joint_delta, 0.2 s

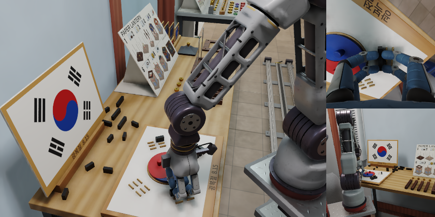R joints 13 12 131 0 38 -93, 694 -87 31, 0 0 -100, 18 98 0, 5, tips 18 -11 130, 18 10 130, -18 10 131, -18 -11 130. Torso joints 248. Base. Camera 1004 362 666, -41 -72 -57, -87 49 0

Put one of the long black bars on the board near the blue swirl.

R500499500500501500502t500499500i500501500m500501500r500499500 B500500500
